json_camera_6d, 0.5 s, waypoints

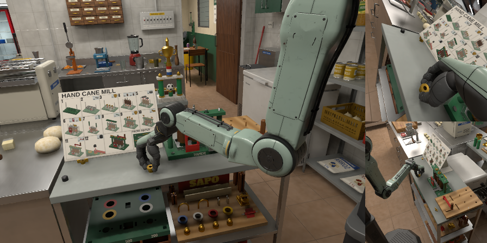R -123 169 934, 5 92 39, -76 -22 61, 21, tips 19 34 148, 31 74 150, 8 76 150, -13 49 76. Camera 515, -5 -92 -39
{"arm": {"position": [-0.123, 0.169, 0.934], "rotation": [-0.650, 0.326, -0.687, -0.758, -0.217, 0.615], "gripper": 0.021, "thumb": [0.019, 0.034, 0.148], "index": [0.031, 0.074, 0.150], "middle": [0.008, 0.076, 0.150], "ring": [-0.013, 0.049, 0.076]}}

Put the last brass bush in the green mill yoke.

{"arm": {"position": [-0.104, 0.146, 0.935], "rotation": [-0.656, 0.324, -0.681, -0.753, -0.220, 0.621], "gripper": 0.007, "thumb": [0.021, 0.045, 0.145], "index": [0.030, 0.068, 0.148], "middle": [0.008, 0.071, 0.148], "ring": [-0.013, 0.050, 0.071]}}
